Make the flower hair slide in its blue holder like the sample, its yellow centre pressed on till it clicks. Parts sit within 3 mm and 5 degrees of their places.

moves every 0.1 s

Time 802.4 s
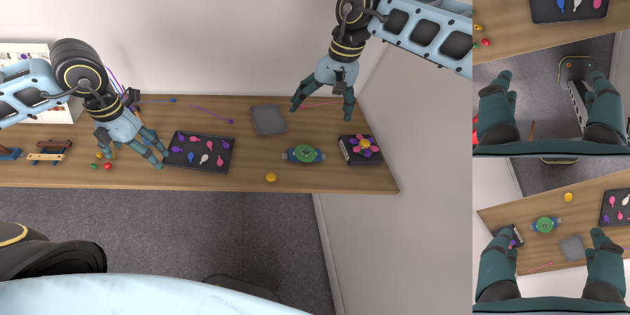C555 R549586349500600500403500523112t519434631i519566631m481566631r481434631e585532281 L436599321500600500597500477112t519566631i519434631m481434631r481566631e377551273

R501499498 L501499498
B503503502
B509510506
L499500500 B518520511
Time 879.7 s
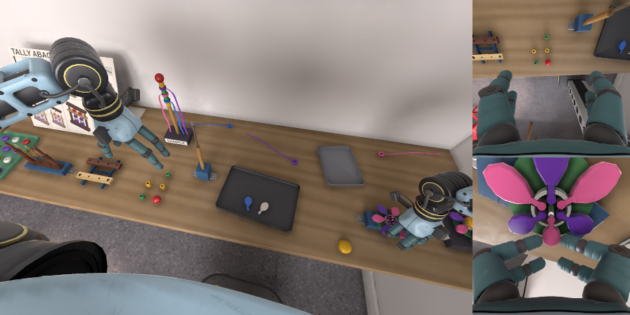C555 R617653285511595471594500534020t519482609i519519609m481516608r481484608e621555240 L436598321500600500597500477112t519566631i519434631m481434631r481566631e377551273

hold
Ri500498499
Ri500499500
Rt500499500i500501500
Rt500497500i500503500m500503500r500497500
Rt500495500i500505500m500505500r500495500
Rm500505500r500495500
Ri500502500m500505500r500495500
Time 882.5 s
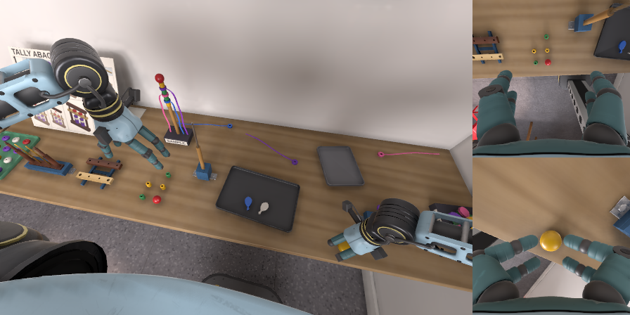C555 R576655282500600500594500535031t519476609i519523609m481524609r481476609e622557238 L436599321500600500597500477112t519566631i519434631m481434631r481566631e377551273

hold
R500501499
R500505499
R499510498
R499514498
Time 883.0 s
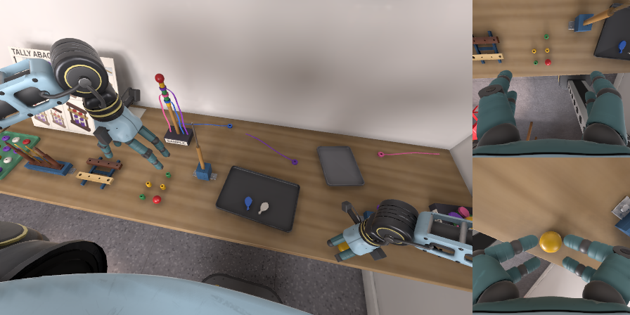C555 R576656282500600500594500535031t519476609i519523609m481524609r481476609e621558239 L436599321500600500597500477112t519566631i519434631m481434631r481566631e377551273

R500515499
R500514499
R500510499
R500507499
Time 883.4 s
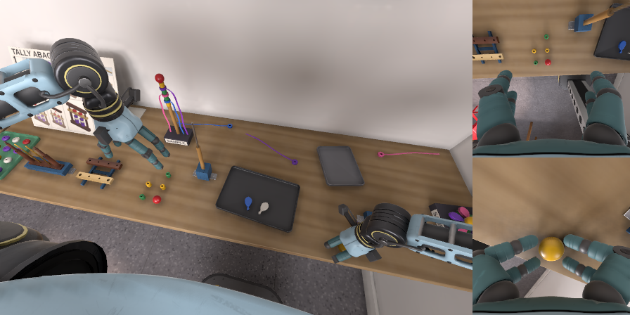C555 R575661282500600500594500535031t519476609i519523609m481524609r481476609e621560241 L436599321500600500597500477112t519566631i519434631m481434631r481566631e377551273

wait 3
Rt500500501r500500501
Ri500501501m500500501
hold
hold
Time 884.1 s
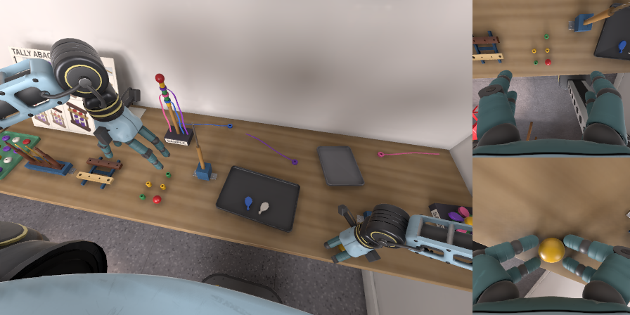C555 R576662282500600500594500535030t519477609i519523609m481524609r481477609e621560241 L436599321500600500597500477112t519566631i519434631m481434631r481566631e377551273

Rt500510500i500490500m500489500r500510500
Rt500501499i500498499m500498499r500502499
Rt500503499i500495498m500495498r500505498
Rt500502499i500495498m500496498r500505498
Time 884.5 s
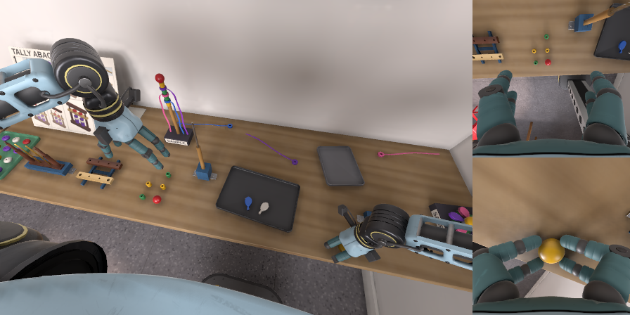C555 R575662282500600500594500535021t519481608i519518608m481519608r481482608e621560241 L436599321500600500597500477112t519566631i519434631m481434631r481566631e377551273

hold
Rt500503500
hold
hold
R501494499
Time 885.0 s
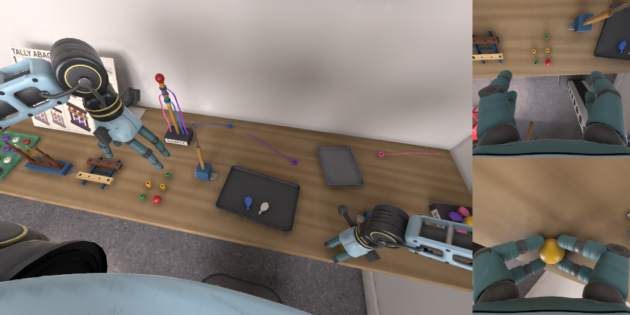C555 R575662282500600500594500535016t519483608i519516608m481516607r481485607e621560241 L436599321500600500597500477112t519566631i519434631m481434631r481566631e377551273

R502486500500498500500
R510470504500492500500
R520458508500486500500
R535454516500481500500
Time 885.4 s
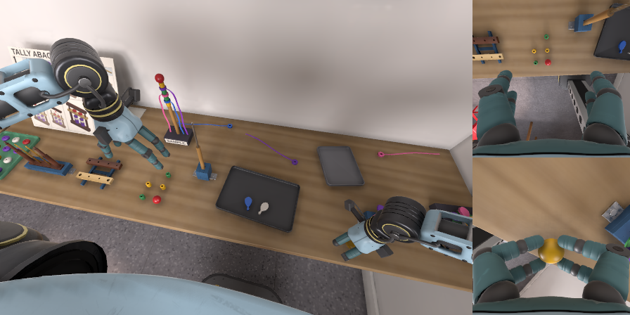C555 R579652283500600500590500543016t519483608i519516608m481516607r481485608e622556237 L436599321500600500597500477112t519566631i519434631m481434631r481566631e377551273

R548459522500479500500
R559469527500478500500
R564479529500478500500
R562489528500479500500
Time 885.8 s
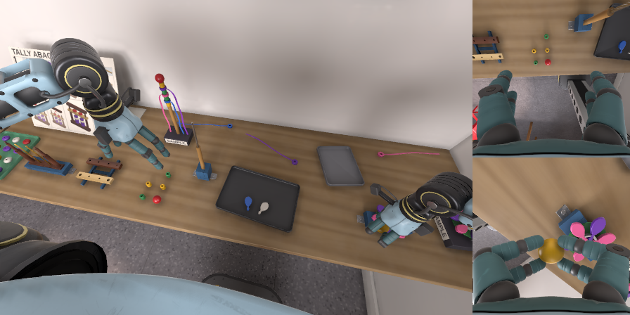C555 R598643293500600500577500564016t519483608i519516608m481516607r481485608e624552230 L436599321500600500597500477112t519566631i519434631m481434631r481566631e377551273

R556497525500481500500
R542503519500485499500
R528506512500489499500
R515507506
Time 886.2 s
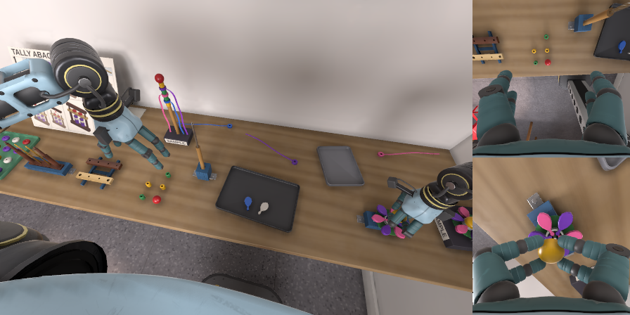C555 R611644299499600500565501576016t519483608i519516608m481516607r481485608e623552232 L436599321500600500597500477112t519566631i519434631m481434631r481566631e377551273

R507507502
R502506500
R500505500
R499504499
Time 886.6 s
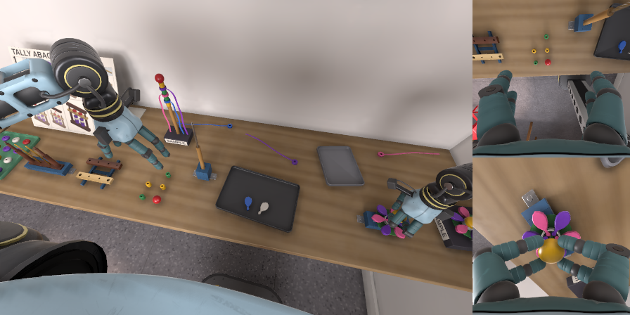C555 R612646299500600500564500577016t519483608i519516608m481516607r481485608e623553233 L436599321500600500597500477112t519566631i519434631m481434631r481566631e377551273

hold
R500501499
hold
R500500499
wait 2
R500505499
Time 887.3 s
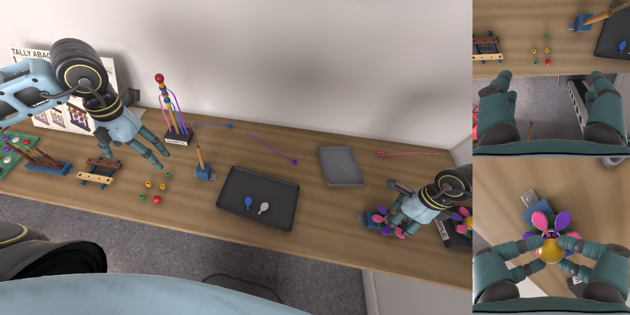C555 R612646299500600500564500577016t519483608i519516608m481516607r481485608e623553234 L436599321500600500597500477112t519566631i519434631m481434631r481566631e377551273

R500510499m500499500
R500513499
R499512499
R499510499t500501499
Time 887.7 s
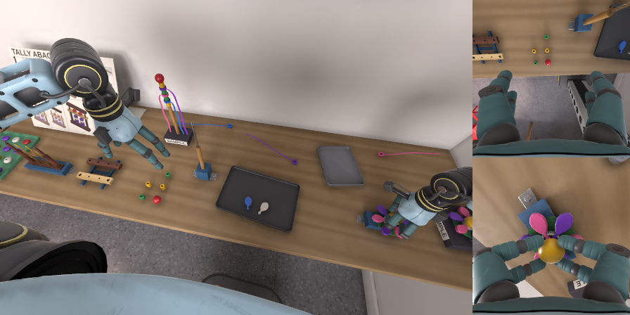C555 R612650299500600500564500577016t519483608i519516608m481516608r481485608e623554235 L436599321500600500597500477112t519566631i519434631m481434631r481566631e377551273

R499507499
R500505499
R500504499m500498499
hold
